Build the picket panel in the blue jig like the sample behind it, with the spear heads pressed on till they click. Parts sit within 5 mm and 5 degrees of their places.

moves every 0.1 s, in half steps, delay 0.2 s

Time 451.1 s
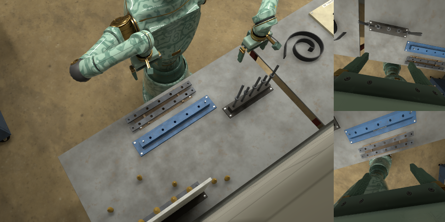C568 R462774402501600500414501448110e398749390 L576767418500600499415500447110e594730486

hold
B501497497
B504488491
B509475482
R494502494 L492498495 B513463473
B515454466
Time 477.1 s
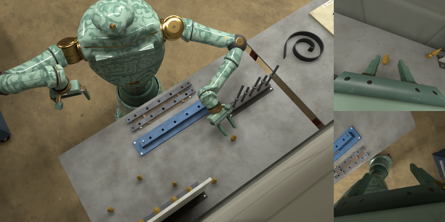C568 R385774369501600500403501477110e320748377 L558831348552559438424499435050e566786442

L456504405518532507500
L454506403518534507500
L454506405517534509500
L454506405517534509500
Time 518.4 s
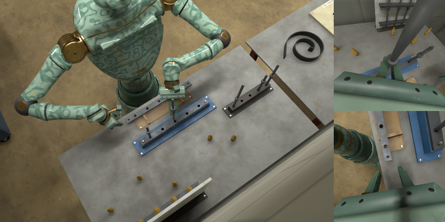C568 R420832366528594518555500417047e333773364 L486807360500564423400501500011e544780443

L456500471498512500500
L479498485
hold
hold
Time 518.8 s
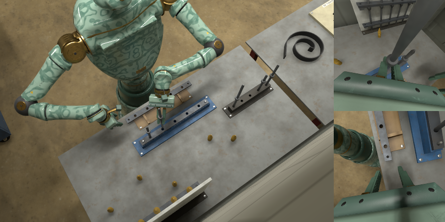C568 R420832366528594518555500417047e333773364 L476807352493564424401501510011e538780436

hold
hold
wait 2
L500514502
L500530502
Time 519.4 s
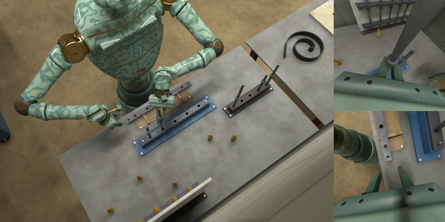C568 R420832366528594518555500417047e333773364 L476807352493564424400501510011e538780436

L500536504
L500530502e501510508
L500526502
L500526502
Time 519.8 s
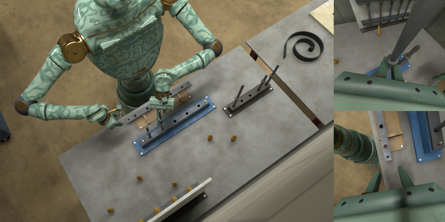C568 R420832366528594518555500417047e333773364 L476815353493564424400501510011e537784438

L500534502
L500540502
L500540502
L500532502
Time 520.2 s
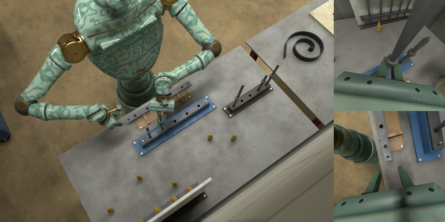C568 R420832366528594518555500417047e333773364 L476822353493564424400501510011e536787439

L500518502
hold
hold
L498502502500500500523
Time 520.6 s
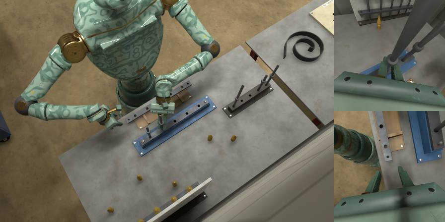C568 R420832366528594518555500417047e333773364 L476827353493564423400501510011e535790441

hold
L500500500
L500498500
L501496514
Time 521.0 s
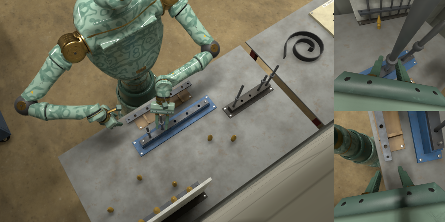C568 R420832366528594518555500417047e333773364 L476827353493564423400501510034e535790441

L504492536
L517488549500498500500e526498530
L531482548500494500500e532492534
L555476539500486500500e534488538
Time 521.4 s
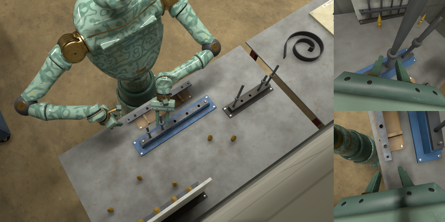C568 R420832366528594518555500417047e333773364 L477826359493564423400500509034e538790445

L580472523500478500500e536484538
L595472516500474500500e537480540
L601474520500472500500e537478546
L604480525500472500500
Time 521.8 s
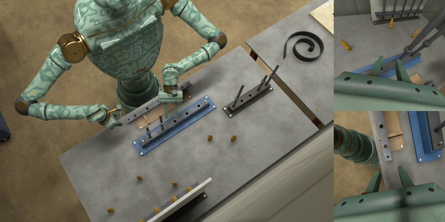C568 R420832366528594518555500417047e333773364 L496819366506564423400500492034e546787454

L604486529500472500500
L604494533502472500500
L603500538502474500500e528478560
L603504542500474500506e524476563
